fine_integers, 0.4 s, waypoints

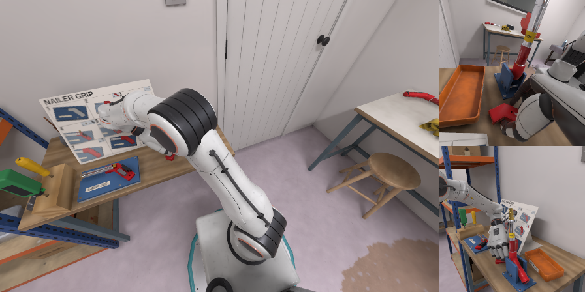R 535 203 22, 27 -20 -94, -59 -81 0, 28, tips 22 32 177, 22 100 178, 9 61 105, -15 57 94, -30 55 85. Base. Camera 13 136 615, 59 -18 -78, -29 -96 0
53522,20268,2178,28496,-9229,4941,2802,2231,3151,17702,2175,10030,17789,917,6136,10506,-1459,5697,9392,-3027,5543,8469,0,0,0

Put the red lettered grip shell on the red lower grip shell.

53501,20118,1977,28434,-9200,4884,786,2118,3847,17607,2088,9417,17794,909,6193,10518,-1470,5695,9396,-3037,5547,8480,5,-9,-1
